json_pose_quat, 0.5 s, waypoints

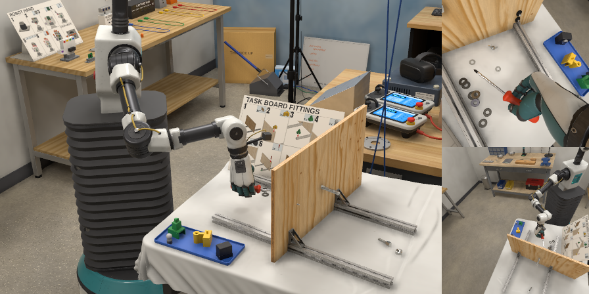R 444 -540 825, 29 47 -84, -14 -84 -52, 16, tips 14 31 124, 17 62 125, 4 62 125, -12 61 121, -29 57 109. Base. Camera 180 -2319 1853, 8 90 -44, 99 -11 -3
{"arm": {"position": [0.444, -0.540, 0.825], "rotation": [0.258, -0.952, 0.105, -0.124], "gripper": 0.016, "thumb": [0.014, 0.031, 0.124], "index": [0.017, 0.062, 0.125], "middle": [0.004, 0.062, 0.125], "ring": [-0.012, 0.061, 0.121], "little": [-0.029, 0.057, 0.109]}, "base": [0.000, 0.000, 0.000]}

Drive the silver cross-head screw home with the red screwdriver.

{"arm": {"position": [0.452, -0.533, 0.830], "rotation": [0.419, -0.872, 0.196, -0.159], "gripper": 0.001, "thumb": [0.014, 0.069, 0.106], "index": [0.020, 0.036, 0.113], "middle": [0.005, 0.050, 0.120], "ring": [-0.012, 0.057, 0.120], "little": [-0.029, 0.056, 0.109]}}
